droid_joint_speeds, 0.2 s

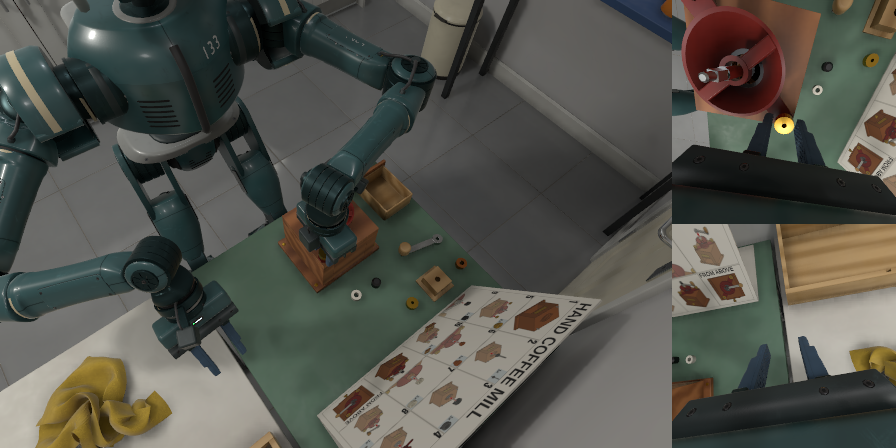R joints 67 45 -61 113 -128 87 53, 533 -177 143, 56 6 -83, 10 -99 0, 40. L joints 89 23 -83 92 -90 97 160, 469 63 142, 0 0 -100, 100 2 0, 31. Torso joints 338. Base. Camera 731 -138 849, -37 31 -87, 58 81 4

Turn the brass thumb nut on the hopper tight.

[0.00, 0.00, 0.00, 0.00, 0.00, 0.00, 0.00, 0.63, 0.00, 0.00, 0.00, 0.00, 0.00, 0.00, 0.07, 0.81, 0.000, 0.000, 0.000, 0.00]
